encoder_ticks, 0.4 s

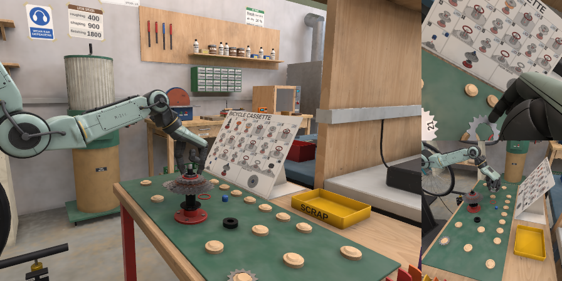R joints -25 16 91 -11 -72 20, 639 241 79, -1 2 -100, 100 10 -1, 20, tips 19 30 149, 20 84 150, 8 54 76, -13 51 67. Torso joints 780. Base. Camera 456 -625 340, 27 95 -18, 96 -28 0
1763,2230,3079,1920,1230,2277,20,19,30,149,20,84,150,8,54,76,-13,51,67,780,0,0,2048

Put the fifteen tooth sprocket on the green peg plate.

1763,2217,3014,1915,1313,2295,5,21,50,144,23,64,145,8,54,76,-13,51,67,780,0,0,2048
